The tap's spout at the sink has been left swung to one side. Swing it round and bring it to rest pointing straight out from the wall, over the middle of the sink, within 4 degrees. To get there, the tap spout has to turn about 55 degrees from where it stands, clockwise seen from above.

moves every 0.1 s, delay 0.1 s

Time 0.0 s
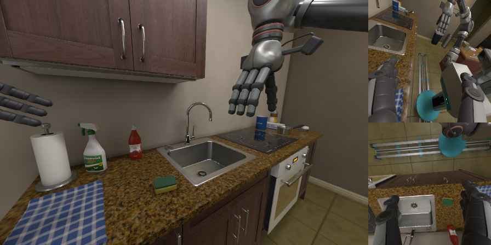C512 R549507330500600500416500445126t500425645i523574647m500574647r477574647e603490281 L432502297588539526539468414126t500576645i523426647m500426647r477426647e366551242

hold
B500498502
B500492507
B500485514
B500477521
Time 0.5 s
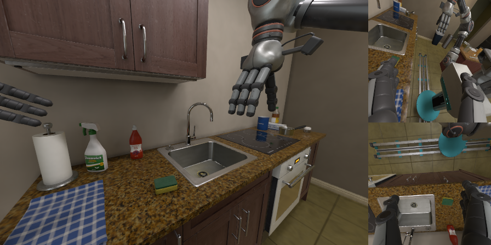C512 R549506330500600500416500445126t500425645i523574647m500574647r477574647e604490281 L432502297588539526539468414126t500576645i523426647m500426647r477426647e366551242

B499470528
B498463534
B497456539
B495450544
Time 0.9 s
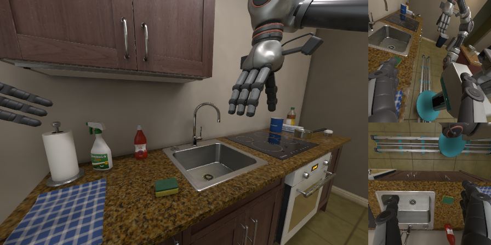C512 R549507330500600500416500445126t500425645i523574647m500574647r477574647e602490279 L432502297588539526539468414126t500576645i523426647m500426647r477426647e365551243

B493445549
B491441553
B487438556
B483436558
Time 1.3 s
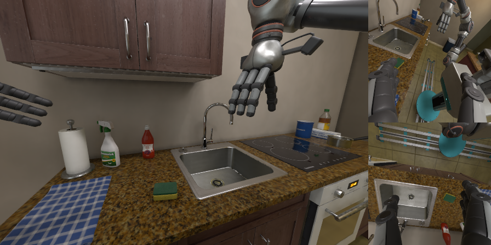C512 R549507330500600500416500445126t500425645i523574647m500574647r477574647e601490278 L432502297588539526539468414126t500576645i523426647m500426647r477426647e363551244

B481435559
B478435559
B474437559
B472440558
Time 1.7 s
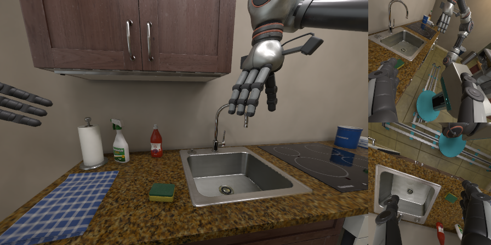C512 R549507330500600500416500445126t500425645i523574647m500574647r477574647e601490279 L432502297588539526539468414126t500576645i523426647m500426647r477426647e363551244

B471443556
B470448553
B470453550
B471458545
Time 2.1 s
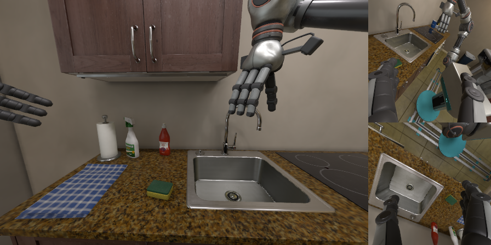C512 R549507330500600500416500445126t500425645i523574647m500574647r477574647e601490280 L432502297588539526540468414126t500576645i523426647m500426647r477426647e363551244

B473464540
B476470535
B480476529
B484482523
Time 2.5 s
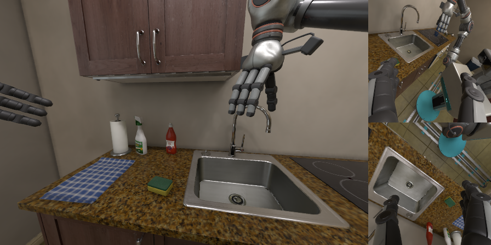C512 R549507330500600500416500445126t500425645i523574647m500574647r477574647e602490281 L432502297588539526540468414126t500576645i523426647m500426647r477426647e364551244

B488488516
B493494509
hold
hold
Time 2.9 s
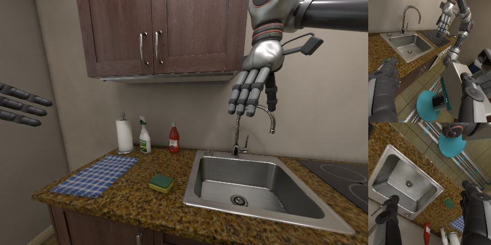C512 R549507330500600500416500445126t500425645i523574647m500574647r477574647e603490282 L432502297588539526540468414126t500576645i523426647m500426647r477426647e366551242

hold
hold
hold
hold
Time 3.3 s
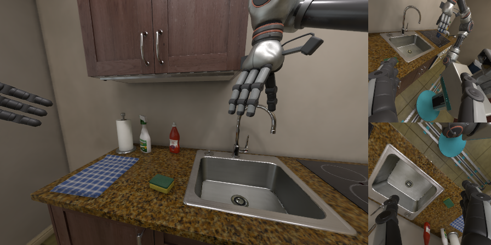C512 R549507330500600500416500445126t500425645i523574647m500574647r477574647e603490281 L432502297588539526539468414126t500576645i523426647m500426647r477426647e366551242

hold
hold
R506500504502500501500t500504500i500496500m500496500r500496500
R514500509505500503500t500506502i500497501m500497501r500497501e514510505
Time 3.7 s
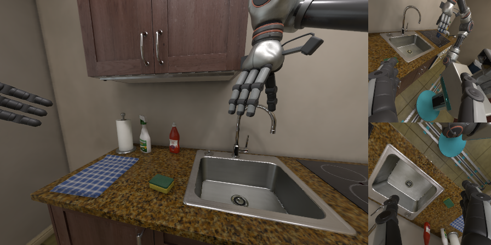C512 R549507330500600500416500445126t500425645i523574647m500574647r477574647e604490281 L432502297588539526539468414126t500576645i523426647m500426647r477426647e366551242

R522500515507499504500t500501500i500499500m500499500r500499500e521516506
R528500521509499505500t500503499i500496499m500496499r500496499
R534500526512499507500t500505499i500493499m500493499r500493499
R540500529514499508500t500510499i500489499m500489499r500489499
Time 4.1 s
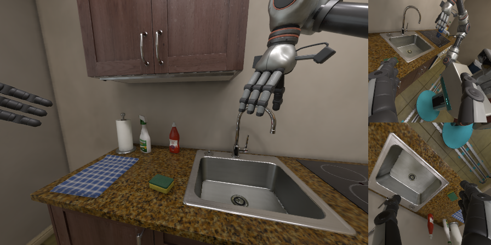C512 R559507338492599513417501445121t500429646i523568647m500568647r477568647e611496283 L432502297588539526539468414126t500576645i523426647m500426647r477426647e366551241

R542500530515499508500t500509500i500499500m500499500r500499500
R543501531515499508500t500508502i500496501m500496501r500496501
R542502532515499508500t500496500i500497500m500497500r500497500e525531501
R541501532516499508500t500501499i500492500m500492500r500492500e522529498
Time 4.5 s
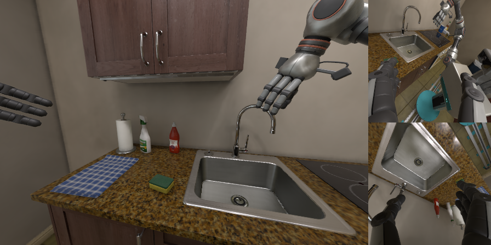C512 R577507352479592533418501443106t500438646i523563647m500563647r477563647e625509284 L432502297588539526539468414126t500576645i523426647m500426647r477426647e366551242

R541501532516499507500t500506499i500489500m500489500r500489500e520531501
R541502532516499507500t500511499i500489500m500489500r500489500
R540503534515499508500t500510500i500496500m500496500r500496500
R540503535515499508500t500508500i500495500m500495500r500495500
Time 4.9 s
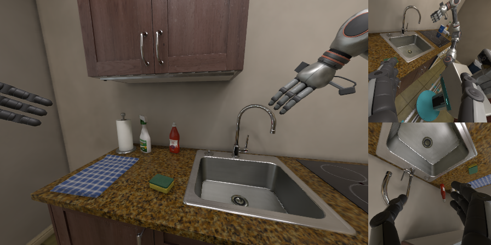C512 R595507367467578553419505442089t500444645i523551647m500551647r477551647e634523286 L432502297588539526539468414126t500576645i523426647m500426647r477426647e366551242

R540503535515499508500t500507500i500496500m500496500r500496500
R539504535514500507500t500507500i500493500m500493500r500493500
R538505536511500506500t500508500i500490500m500490500r500490500
R536505537509500504500t500509500i500494500m500494500r500494500
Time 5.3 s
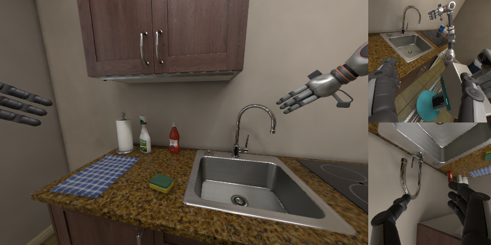C512 R612508383457561567419506442077t500451645i523546647m500546647r477546647e638538293 L432502297588539526539468414126t500576645i523426647m500426647r477426647e366551242

R531506536506500502500t500508500i500495500m500495500r500495500
R525507533504501502500t500507500i500495500m500495500r500495500
R517507528t500503500i500495500m500495500r500495500
R510507524t500504500i500496500m500496500r500496500
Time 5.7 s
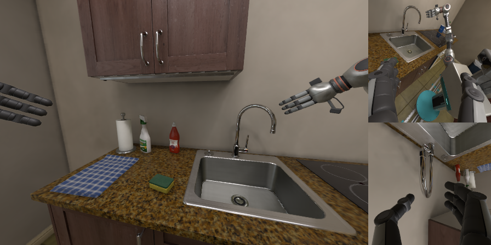C512 R625511399454553571419507442062t500459645i523538647m500538647r477538647e636540301 L432502297588539526539468414126t500576645i523426647m500426647r477426647e366551242

R504506517t500503499
R499505511t500510498i500495499m500495499r500495499
Rt500501500i500499500m500499500r500499500
R500500501t500501500
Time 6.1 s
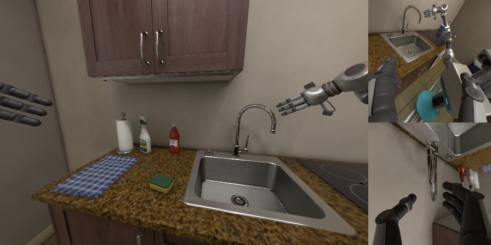C512 R626514405454553571419507442052t500464645i523534646m500534646r477534646e634538305 L432502297588539526539468414126t500576645i523426647m500426647r477426647e366551242

hold
Rt500499500
R499501501t500501500i500499500m500499500r500499500
R497503503t500504500i500498500m500498500r500498500
R495506506t500502500
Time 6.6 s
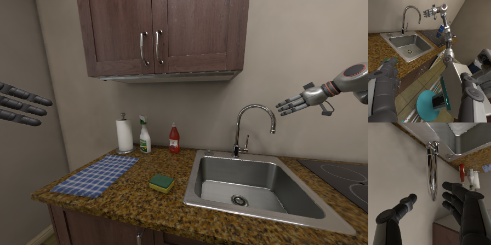C512 R626514406454553571419508442053t500464645i523535647m500535647r477535647e634539305 L432502297588539526539468414126t500576645i523426647m500426647r477426647e366551242

R492510510t500504500i500498500m500498500r500498500
R490513513t500502500i500497500m500497500r500497500
R490513514t500503500
R491511512
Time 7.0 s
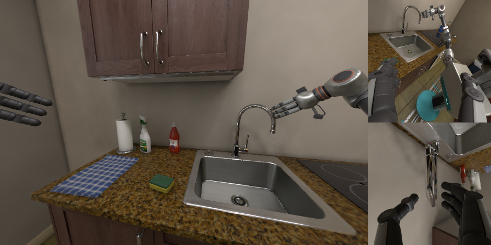C512 R622519410454553571419508442047t500467645i523532647m500532647r477532647e634541307 L432502297588539526539468414126t500576645i523426647m500426647r477426647e366551242

R493509510t500505500i500494500m500494500r500494500
R495507508t500508500i500492500m500492500r500492500
R497504506t500512500i500487500m500487500r500487500
R498502503t500512500i500488500m500488500r500488500
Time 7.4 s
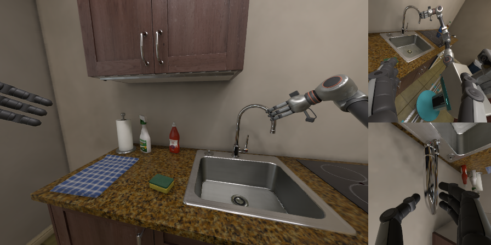C512 R619523415454553571419507442036t500472645i523526647m500526647r477526647e633543309 L432502297588539526539468414126t500576645i523426647m500426647r477426647e366551242

Rt500508498i500495499m500495499r500495499
Rt500502500i500498500m500498500r500498500
Rt500503499i500497499m500497499r500497499
Rt500510497i500493498m500494498r500493498
Rt500517494i500489497m500490497r500489497
R497500497500502500500t500520492i500489496m500489496r500488496
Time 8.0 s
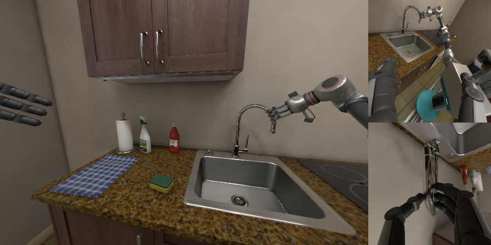C512 R619523415454553571419508442020t500480645i523518647m500517647r477518647e633543310 L432502297588539526539468414126t500576645i523426647m500426647r477426647e366551242

R493500493500506500500t500518493m500490497e506512496
R488499490500509500500t500517493i500491497m500492497r500491497
R484499488500512500500t500515493i500492497
R481499487500514500500t500515494m500493498r500492497
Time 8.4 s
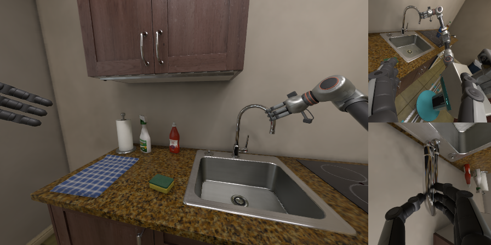C512 R616523413460553575414508449017t500481645i523517646m500516646r477517647e635548308 L432502297588539526539468414126t500576645i523426647m500426647r477426647e366551242

R478499487500515500500t500514495i500493498
R476499487500516500500
R475499489500516500500r500492498
R474499491500516500500
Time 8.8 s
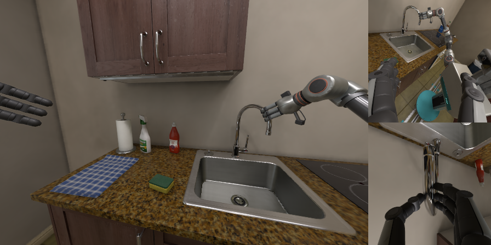C512 R607523408480553582405508471018t500481645i523517646m500516646r477517646e638545299 L432502297588539526539468414126t500576645i523426647m500426647r477426647e366551242

R474499492500516501500m500494498r500493498
R474499494500516501500
R473499496500516500500
R473499498500516500500t500513495
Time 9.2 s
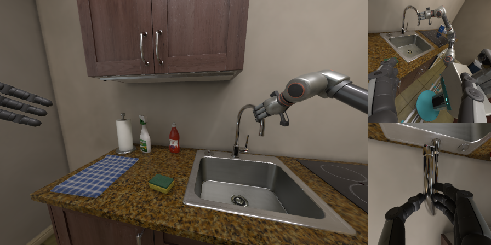C512 R596523404501553585400508496018t500481645i523517647m500516646r477517647e636532294 L432502297588539526539468414126t500576645i523426647m500426647r477426647e366551242

R473499500500516501500i500494498
R476499501500514501500
R479499502500512500500
R483499503500510500500
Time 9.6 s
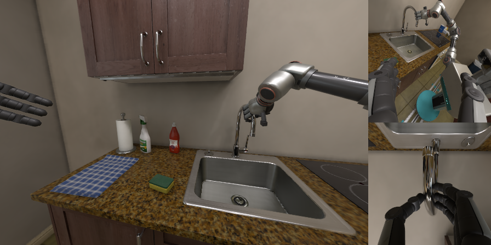C512 R585523404521553582402508520018t500481645i523517647m500516646r477517647e625514295 L432502297588539526539468414126t500576645i523426647m500426647r477426647e366551242

R486499503500508500500
R491499502500506501500
R495499502500503501500
R498499501500501500500
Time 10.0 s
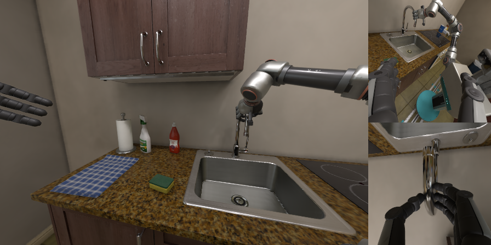C512 R579523404532553578406508533018t500481645i523517647m500516646r477517647e616505298 L432502297588539526539468414126t500576645i523426647m500426647r477426647e366551242

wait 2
Rt500510497i500495499m500496499r500495499
R501498499t500503499i500498500m500499500r500498500
R500497497t500499500i500501500m500501500r500501500
R498496494m500500499e502501499
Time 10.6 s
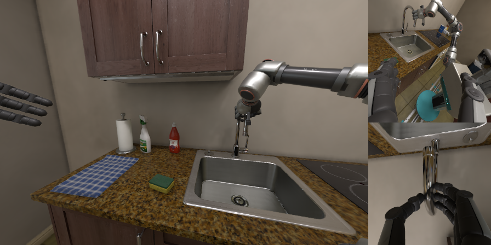C512 R578523404533553578406508534019t500481645i523518647m500517647r477518647e614504298 L432502297588539526539468414126t500576645i523426647m500426647r477426647e366551242

R495493488m500500499
R493492482
R490492476t500497500i500504500m500504500r500504500
R488494472i500503500r500503500e503498489
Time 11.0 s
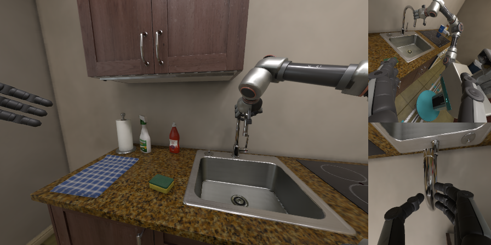C512 R576521400533553578406508534020t500480645i523518647m500517646r477518647e615504296 L432502297588539526539468414126t500576645i523426647m500426647r477426647e366551242

R487497470t500492500i500508500m500509501r500508500e506503493
R488499470t500487500i500512500m500512501r500512500e507507498
R490500475t500483500i500516500m500516500r500516500e505505498
R491501480t500481500i500518500m500518500r500518500e502500495
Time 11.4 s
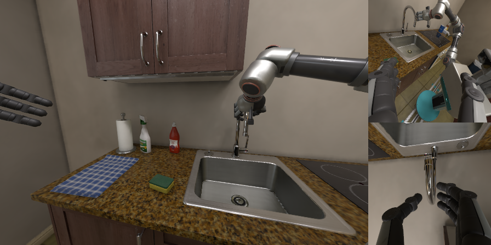C512 R571519386532553578406508533034t500473645i523525647m500525647r477525647e618504292 L432502297588539526539468414126t500576645i523426647m500426647r477426647e366551242

R493502485t500480500i500519500m500519500r500519500
R495501489i500515500m500515500r500515500
hold
R500500499
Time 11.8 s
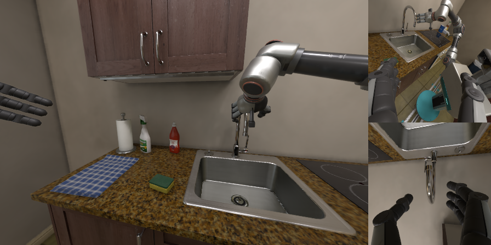C512 R568519379533553578406508534075t500453645i523546647m500546647r477546647e618504290 L432502297588539526539468414126t500576645i523426647m500426647r477426647e366551242

hold
hold
hold
hold
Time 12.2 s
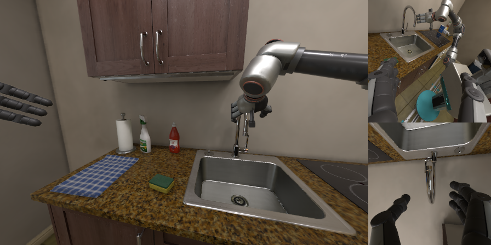C512 R568519379533553578406508534083t500449645i523550647m500550647r477550647e618504290 L432502297588539526539468414126t500576645i523426647m500426647r477426647e366551242

hold
hold
hold
hold
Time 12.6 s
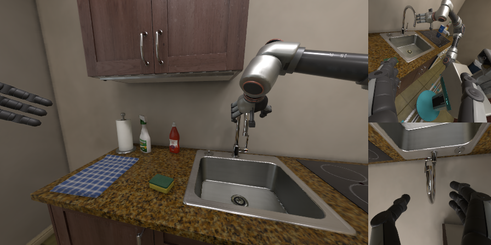C512 R568519379533553578406508534083t500449645i523550647m500550647r477550647e618504290 L432502297588539526539468414126t500576645i523426647m500426647r477426647e366551242

done
